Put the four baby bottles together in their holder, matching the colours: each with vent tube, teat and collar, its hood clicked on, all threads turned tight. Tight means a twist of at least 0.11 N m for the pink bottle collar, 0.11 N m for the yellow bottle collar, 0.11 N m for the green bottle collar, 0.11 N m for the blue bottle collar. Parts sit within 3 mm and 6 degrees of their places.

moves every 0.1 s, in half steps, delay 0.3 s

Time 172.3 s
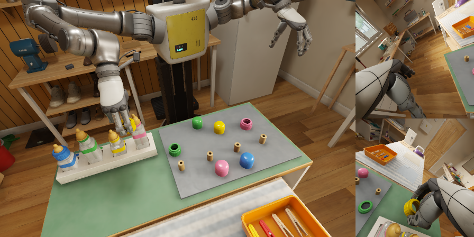C542 R450593356500600499517499402040t514523634i526579635m507580635r489546560e379526431 L603581439500600500433500574103t509510633i525388635m507387635r489387631e647544523

R460542519t500513498m499492498
R483538508t500513498
R497524504t500513498
R501510504t500513497
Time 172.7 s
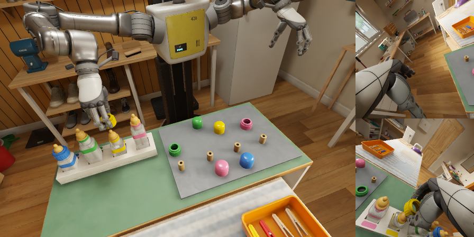C542 R433597363500600500518500402040t514523634i526579635m507580635r489546560e365535447 L603581439500600500432500574103t509510633i525388635m507387635r489387631e647544523

R501500504t500513497
Rt500513497
Rt500513497
Rt500513497
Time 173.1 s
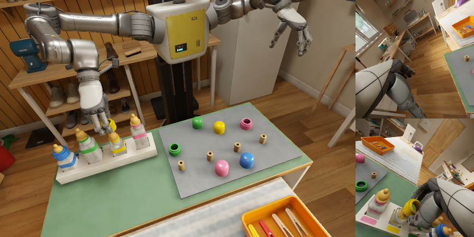C542 R432601363500600500518500402040t514523634i526579635m506580635r489546560e365535447 L603581439500600500433500574103t509510633i525388635m507387635r489387631e647544523

Rt500513498
R502498502t500513498
Rt500513498
R503496504t500513497
Rt500513497
Rt499513497
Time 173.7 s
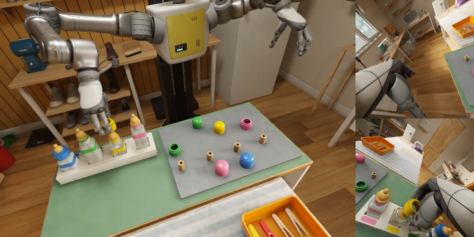C542 R432601363500600500518500402040t514523634i526579635m506580635r489546560e366535447 L603581439500600500432500574103t509510633i525388635m507387635r489387631e647544523

R500502502t499513498
R500518502t499513498
R498536502t499513498
R500540502t499513497m500493498
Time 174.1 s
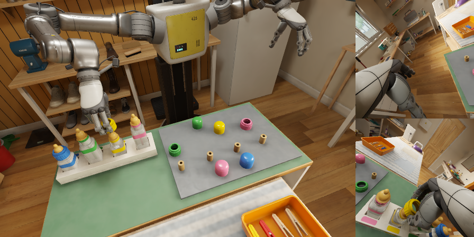C542 R433600363500600500517500402040t514523634i526579635m506580635r489546560e366535447 L603581439500600500432500574103t509510633i525388635m507387635r489387631e647544523

R500538502t499513497
R500530502t499513497
R500524502t499513497
R501520504t499513497
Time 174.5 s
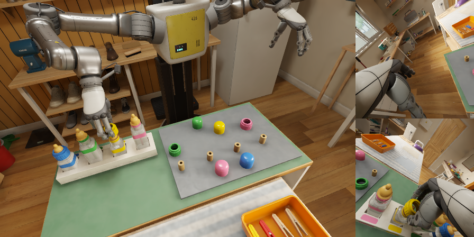C542 R432608363500600500518500402040t514523634i526579635m506580635r489546560e367534445 L603581439500600500432500574103t509510633i525388635m507387635r489387631e647544523

R501516504t499513497
R500508502t499513498
R500502502t499513498
Rt499513498i499495500
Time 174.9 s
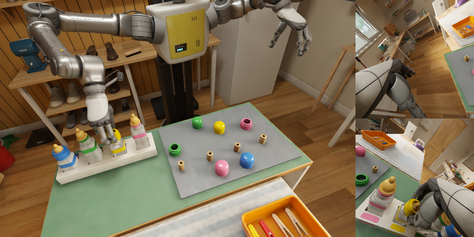C542 R432613363500600500518500402040t514523634i526579635m506580635r489546560e367534444 L603581439500600500432500574103t509510633i525388635m507387635r489387631e647544523

Rt499513498
R500502502500506500500t499516496i499494499m500492498
R500504502500542500500t500523494i499491498m500489497
R500504502500580500500t500524494e541474446
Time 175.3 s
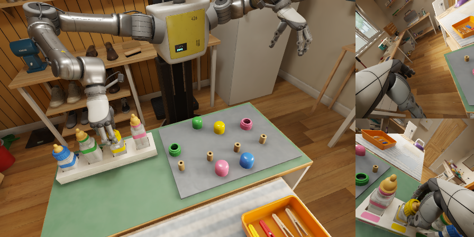C542 R432614363500600500517500402040t514522634i526578635m506579635r489546560e367534443 L603581439500600500432500574103t509510633i525388635m507387635r489387631e647544523

R500502502500598502500t500524494i499489498m500487497
R500502502500604502500t500523494
R500502502500606502500t500524494e587470412
R500502502500606502500t500524494
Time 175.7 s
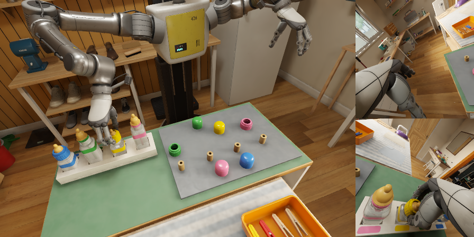C542 R432614363501600500479500402039t514523633i526578635m507580635r489546560e371532439 L603581439500600500432500574103t509510633i525388635m507387635r489387631e647544523

R501502504502606502500t500524494
R501504504502606502500t500524494e582498433
R501502504502606502500t500524494
R501502504502606502500t500524494
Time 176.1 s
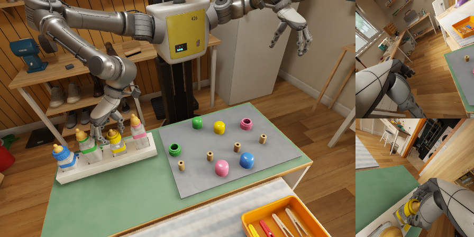C542 R432614362501600499411501454039t514523634i526578635m507579635r489546560e390526419 L603581439500600500433500574103t509510633i525388635m507387635r489387631e647544523

R501504504502604500500t500524494
R501502504500604500500t500523494i498489498e538526467
R501502504500606500500t500523494
R502504502500606500500t500523494
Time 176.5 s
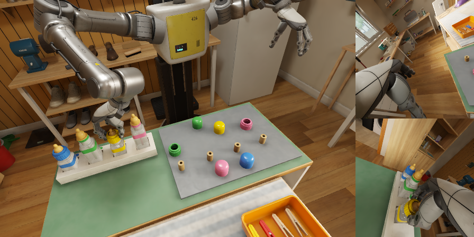C542 R432614362500600500405500530039t514523634i526578635m507580635r489546560e402529409 L603581439500600500433500574103t509510633i525388635m507387635r489387631e647544523

R500504502500604498500t500523494
R501504504500604498500t500523494e489528495
R501504504500606498500t500523494
R502504502500606498500t500524494
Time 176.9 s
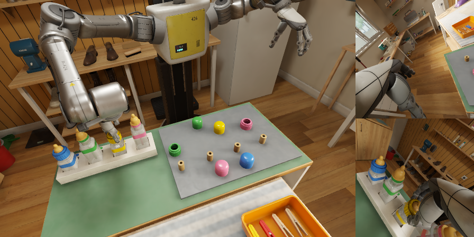C542 R432614362499600500453500588039t514523634i526578635m507579635r489546560e404535406 L603581439500600500433500574103t509510633i525388635m507387635r489387631e647544523

R500504502500606498500t500524494
R500504502500604498500t500524494
R500504502500604498500t500524494e442498546
R500504502498602498500t500519496i498491498m500490497
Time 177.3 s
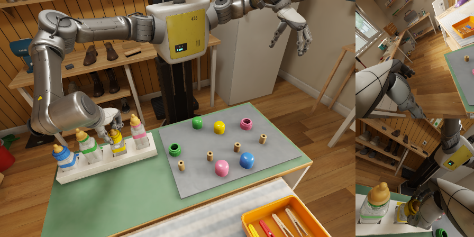C542 R432615363499600500529500596039t514523634i526578635m507579635r489546560e396539410 L603581439500600500433500574103t509510633i525388635m507387635r489387631e647544523

R502502502500568498500t500507499i499497500m500496499
Rt500499500i500501500m500501500
hold
R502502502i500501500m500501500
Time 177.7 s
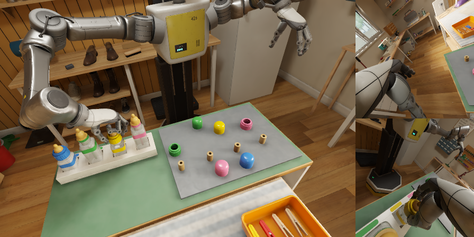C542 R432615363499600501582501557040t514522634i526578635m507579635r489546560e385538419 L603581440500600500432500574103t509510633i525388635m507387635r489387631e647544523

Rt500500499i500501500m500501500
R501496504498496498500t500499500i500502500m500502500
R501496504498462498500t499496500i500506500m500505500r500499501
R500498502500420500500t499495500r500498505
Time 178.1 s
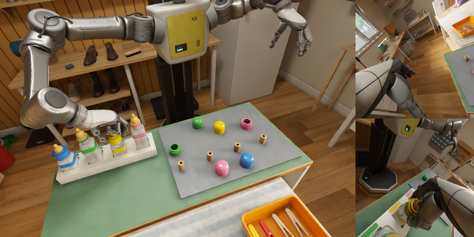C542 R432615362499600501583500556043t514521634i526579635m507581635r489546560e384538419 L603581439500600500432500574103t509510633i525388635m507387635r489387631e647544523

R504500499500400502500t499496500r500499507
R504498501500396502500r500500507e570498448
R503496504500394502500r500499506
R501494504500394502500
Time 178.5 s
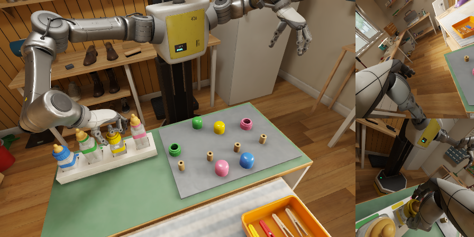C542 R432616362500600500548500588053t513516633i526585635m507586635r489544565e392539412 L603581439500600500432500574103t509510633i525388635m507387635r489387631e647544523

R501496504500394502500i500501500
R500496502500396502500r500500501e538476485
R502496500500396502500
R500496502500394502500
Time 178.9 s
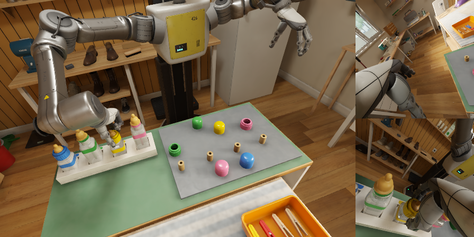C542 R432615363501600499481501598054t513515634i526585635m507586635r489544570e400538407 L603581439500600500433500574103t509510633i525388635m507387635r489387631e647544523

R500496502500394502500
R500496502500396502500e490472517
R500498502498396500500
R500498502498396500500
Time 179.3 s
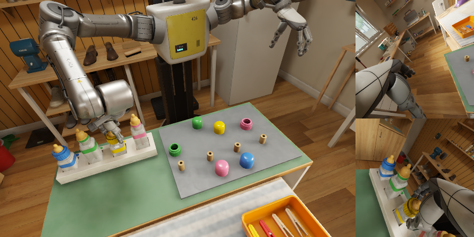C542 R432615363501600500417500556055t513515634i526586635m507586635r489544571e404532407 L603581439500600500432500574103t509510633i525388635m507387635r489387631e647544523

R500496502500396500500
R500496502500396500500e444490548
R501498504498396500500
R501498504498396500500
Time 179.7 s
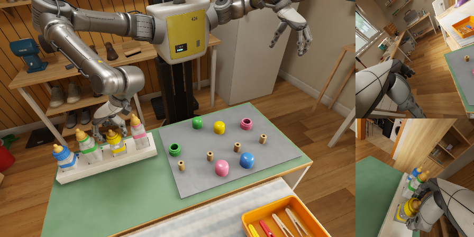C542 R432615362500600500402500482055t513515634i526586635m507586635r489544571e398527413 L603581439500600500433500574103t509510633i525388635m507387635r489387631e647544523

R499498504500396500500
R498498502500396498500t500501500i500499500m500498500
R498498502499398496500t500503500i499499500m500499500
R498498502499402496500t500501500
